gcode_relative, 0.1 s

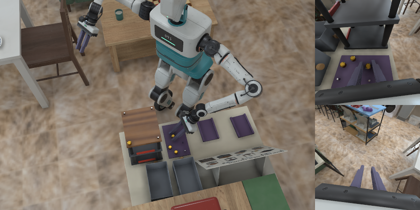R 473 -406 324, 64 -6 -77, -9 -100 0, 28. L 458 284 27, 55 -32 -77, -50 -86 0, 34. Base. Camera 1153 812 1819, -38 -35 -85, -64 77 -3

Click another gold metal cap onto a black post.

T2 G91 G1 X0.0 Y0.0 Z0.0 A0.0 B0.0 C0.0 S0.0
